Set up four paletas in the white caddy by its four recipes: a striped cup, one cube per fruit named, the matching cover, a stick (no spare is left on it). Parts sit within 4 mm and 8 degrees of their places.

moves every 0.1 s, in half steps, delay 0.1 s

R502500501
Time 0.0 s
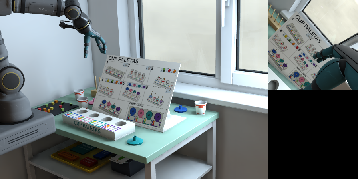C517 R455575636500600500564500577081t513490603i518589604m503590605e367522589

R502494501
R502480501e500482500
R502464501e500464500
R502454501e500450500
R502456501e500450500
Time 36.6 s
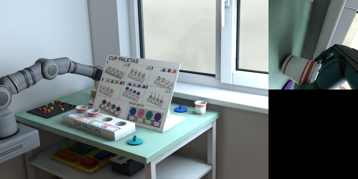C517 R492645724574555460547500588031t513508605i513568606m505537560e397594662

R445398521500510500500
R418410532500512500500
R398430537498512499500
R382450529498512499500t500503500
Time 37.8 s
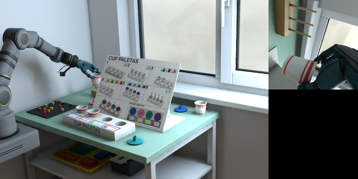C517 R443619713565554447564500577030t513509605i513568606m505537560e372558652

R458500372499514502500i501497500
R482500368499514502500
R506500366499514502500
R532500370499514502500
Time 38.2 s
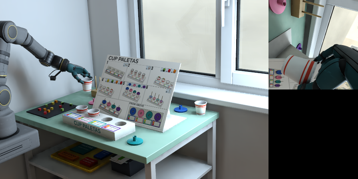C517 R437618690561554442569500572030t513509605i513567606m505537560e366549639

R549502373499514502500
R562500379499512502500
R570502381499512502500
R573506383500512500500
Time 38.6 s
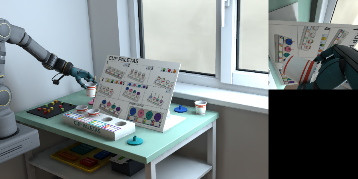C517 R445618668556554438574500567030t513509605i513567606m505537560e363545628

R571516386500512500500
R565538397500512500500
R556558412500512500500
R539570439500510500500
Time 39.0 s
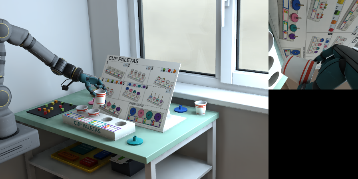C517 R456621650552554434578500562030t513509605i513567606m505537560e365545624

R521570466500508500500
R508548486
hold
hold
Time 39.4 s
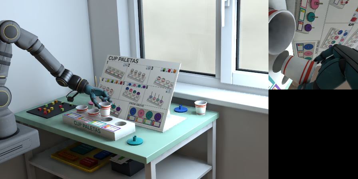C517 R461633642548554431582500557030t513509605i513567606m505537560e372547630

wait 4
R502500501
hold
hold
hold
R500512500500484500500t501503499i499498499
R500528500500470500500
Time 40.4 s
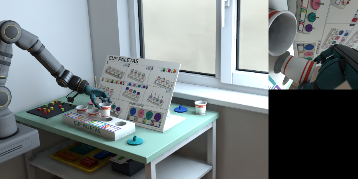C517 R461634642548554431582500558030t513509605i513567606m505537560e373548631

R497540498500462500500
R497546498500464500500
R497546498500476500500
R498542499
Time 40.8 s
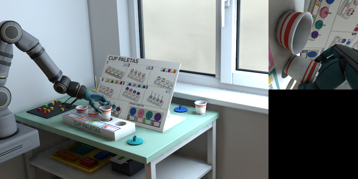C517 R461638642559554440571500570029t513510604i512566605m505537560e374548630

R500530500t499502500
hold
Rt500501500m500500501
hold
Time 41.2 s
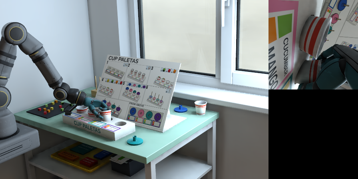C517 R461645642564554445565500576027t513511604i512566605m505537560e378550632

hold
Ri500499500
Rt499500500i500499500m500500499
Rt500499500i500501500
Rt500498500i500502500
Rt500497500i500503500
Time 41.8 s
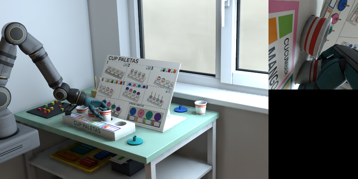C517 R461645642564554445565500576028t512511604i512566605m505537560e378550632

Rt500497500i500503500
R502500501t500492500i500509500m500500501
Rm500500502
hold
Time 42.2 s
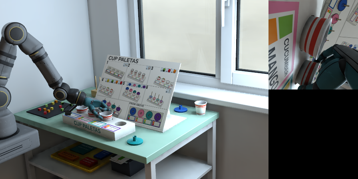C517 R461645642564554445565500576035t512507604i512571605m505537560e378550632

Rm500500502
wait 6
R500496500
R500486500e499486497
R500472500e498470499
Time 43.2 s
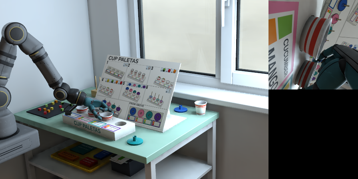C517 R461645642564554445565500576043t512502604i512577605m505537562e378550632

R500456500e498456499
R502442501e493448496
R502440501e492446493
R502444501e496448495
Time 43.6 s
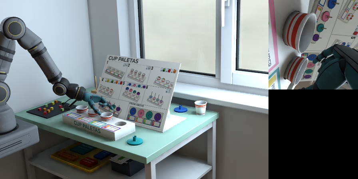C517 R461638642564554445565500576043t512502604i512577605m505537562e377543632

R500450500e498450499
R501452498e500450500
R501452498e500450500
R500452500e502452501
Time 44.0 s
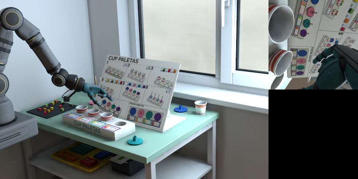C517 R461628642564554445565500576043t512502604i512577605m505537562e376534631

R502452501e500450500
R502452501e500452500
R502454501e500452500
R500456500e501454503
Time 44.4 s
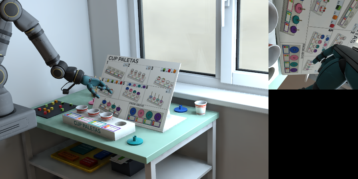C517 R461620642564554445565500576043t512502604i512577605m505537562e377526631

R500464500e508456507
R500476500e509468508
hold
hold
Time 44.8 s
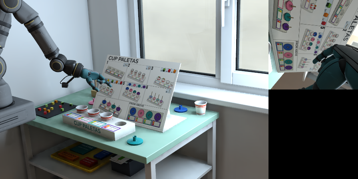C517 R461613642564554445565500576043t512502604i512577605m505537562e378518632

hold
hold
B500498500
B501492500
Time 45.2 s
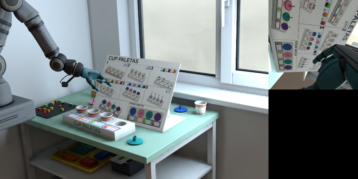C517 R461613642564554445565500576043t512502604i512577605m505537562e378517632

B501484500
B502475501
B502468501
B503460501
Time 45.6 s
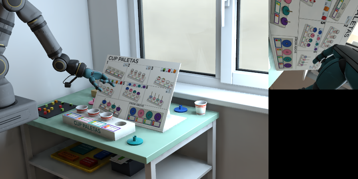C517 R466612639564554445565500576043t512502604i512577605m505537562e383517629

B503454501
B504447501
B504442501
B505437502
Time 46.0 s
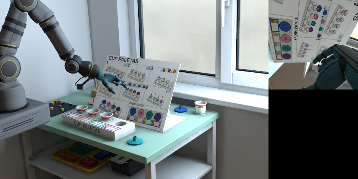C517 R481612628564554445565500576043t512502604i512577605m505537562e398517617

B505434502
R503500499 B505431502
B505428502
B505427502
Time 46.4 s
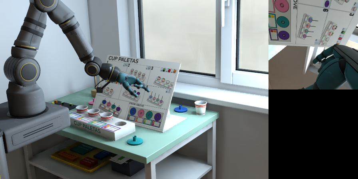C517 R504612612564554445565500576043t512502604i512577605m505537562e421517602

B505428501
B505429501
B505430502
B505433502
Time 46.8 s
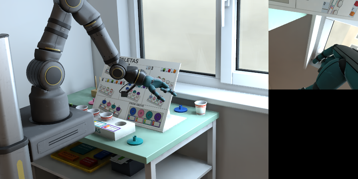C517 R529612595564554446564500576043t512502604i512577605m505537562e446517584

B504438502
B504442501
B504447501
B504454501
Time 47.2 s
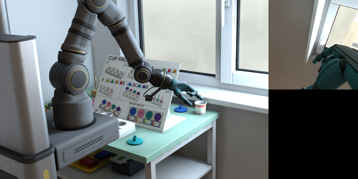C517 R551612580565554446564500577043t512502604i512577605m505537562e468517568

B503461501
B502468501
B501476501
B501484501
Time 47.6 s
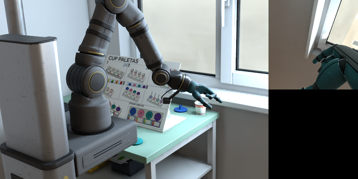C517 R566613570565554446564500577043t512502604i512577605m505537562e483517559

B501492500
hold
hold
hold
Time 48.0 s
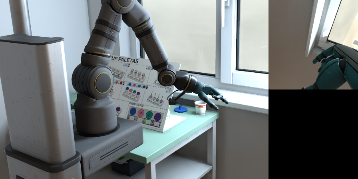C517 R569613568565554446564500577043t512502604i512577605m505537562e486517556

hold
hold
R502502501499500502500
R502506501495502504500
R502516501491502511500
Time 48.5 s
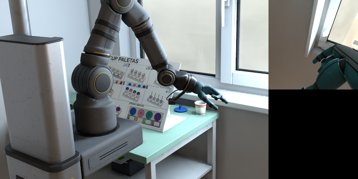C517 R569612568565554446564500577043t512502604i512577605m505537562e486517556

R502528504484502518500
R500542512479500529500e517514518
R494552527478496538500e523518524
R489560547481490545500e525522528
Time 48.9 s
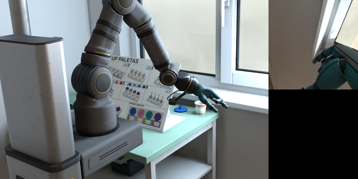C517 R569616568560555442564510576043t512502604i512577605m505537562e488519559

R484566573489482547500e525528535
R481568600498470548500e526532538
R483562627509460546500
R485550650520452536500e526536538
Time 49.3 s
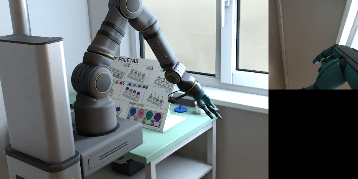C517 R566629580548564440549537579043t512502604i512577605m505537562e492524565

R491534667530448527500e522540536
R496516673537446512500e521538535
R507498671542450501500e517538532
R514484656543456489500e514536530
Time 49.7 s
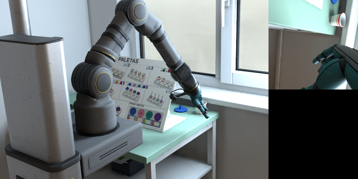C517 R563637609549580465517531594043t512501604i512577605m505537562e497531571

R517474634540464483500e510532525
R518470606535472479500e508526521
R517472577526482481500e504520517
R512480548516488486500e502514511
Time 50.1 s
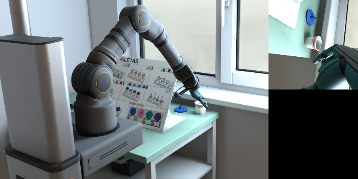C517 R566634635560580497495507600043t512501604i512577605m505537562e499536576

R507490523e501508506
R503496507504498498500e502502501
hold
R501500498
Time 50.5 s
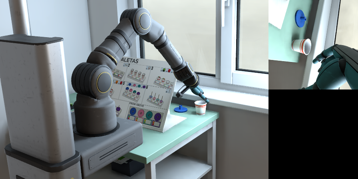C517 R568631642564576506490501600043t512501604i512577605m505537562e499538578

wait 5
R501500498
hold
hold
R497504534498488503500t501497500i501503500
R495510568497478508500
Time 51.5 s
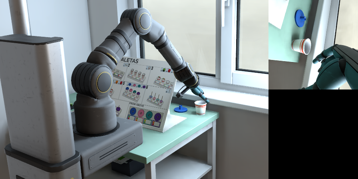C517 R568631642564577506490500599043t512501604i512577605m505537562e500538577

R501510581499476509500e575556465
R509506572500480507500i500501500e544552495
R508504562501482506500e506548532
R501508562498480506500
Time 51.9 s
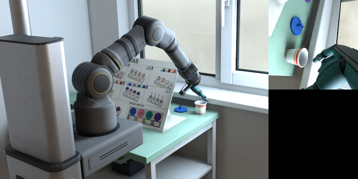C517 R568633655559580514477500597047t513499604i513580605m505537562e509546574

R498518563497478508500
R499526561497478508500
R498524544498484506500
hold
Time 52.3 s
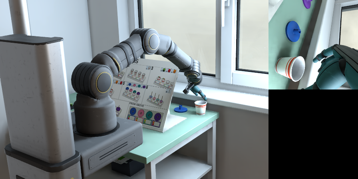C517 R567637666553582520464501593047t513498604i513580605m505537562e506556584

hold
hold
hold
R502518501
R502536504502500501500
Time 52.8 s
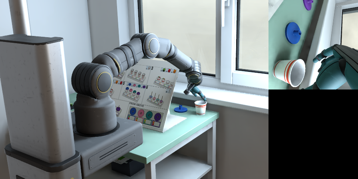C517 R567638668552583521462501593047t513498604i513580605m505537562e506561586

R502546504
R503540502
R503524499
hold
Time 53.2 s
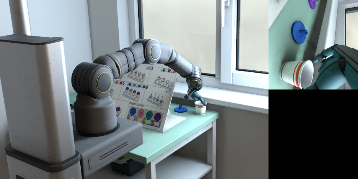C517 R567644669552583521462500593047t513498604i513580605m505537562e507567586

hold
hold
Rt500505500i500496500
Rt500511500i500490500
Rt500504501i500497501
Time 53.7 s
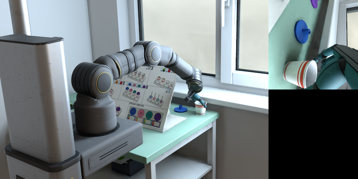C517 R567646669552583521462500593044t513501604i513577605m505537562e507568586

Rt500504501i500497501m500500499
Rt500504500i500495500m500500501
Rt500503500i500496500m500500501
Rt500503500
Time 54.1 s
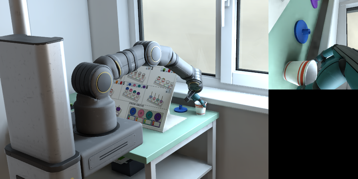C517 R567646669552583521462500593033t513508605i513571606m505537562e507568586

Rt499500500
Rt500501500i500498500m500500498
hold
Rm500500497
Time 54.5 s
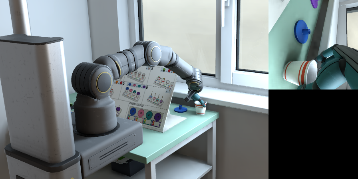C517 R567646669552583521462500593033t513508605i513571606m505537563e507568586

Rt500501500
hold
Rt500502500i500498500
R499496497
R497482486
R491466470
R482448446500498500500
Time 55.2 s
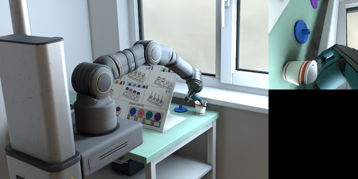C517 R567645668552583521462500593032t513509605i513570606m505537560e507566586

R473438423
R468434406e502382426
R463434398
R461438397499502502500
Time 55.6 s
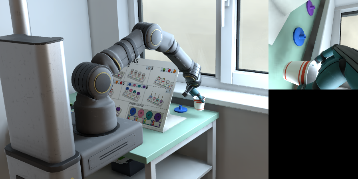C517 R563635656552583522462499592032t513509605i513569606m505537560e508548577

R460444399499506502500
R460452406499508502500
R458458414499512502500t499502500
R447464426499516502500
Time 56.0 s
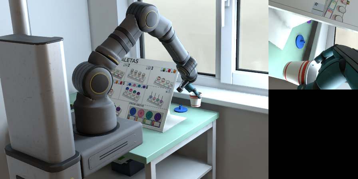C517 R557625639553583521464499593032t513509605i513569606m505537560e504531564

R437470439500520500500
R427478447498526499500t500502500
R422484455497530501500i500498500
R418490469499534502500
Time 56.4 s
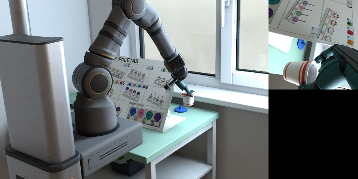C517 R547619627555582515475499597031t512509605i513569606m505537560e493521557

R415496484499536502500
R418504498500538500500
R420510506499538502500t501502500
R423516513499538502500
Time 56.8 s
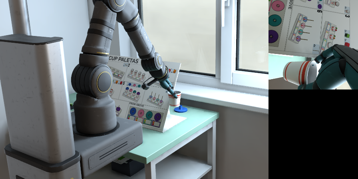C517 R532618622556583503496499600031t512509605i513569606m505537560e478516558

R422522519499534502500
R416528520498530499500
R411532517498526499500
R406532514500522500500
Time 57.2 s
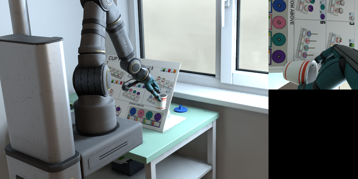C517 R517622625555583491517500599031t513510605i513569606m505537560e468516564

R405532508500518500500
R400532505
R395532502499506502500
R395530502499504502500
